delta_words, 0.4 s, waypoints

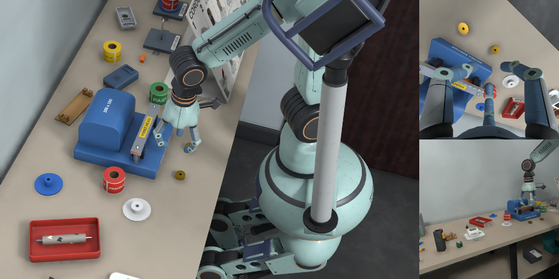R 81 1225 1120, 0 100 0, -16 0 -99, 47, tips 0 -32 147, 27 16 146, -28 16 146. Camera 1354, 10 73 68, 99 -13 0

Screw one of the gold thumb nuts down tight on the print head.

R right 18 down 50 near 15 ccw 44 close 1t500500500i500500500m501500501
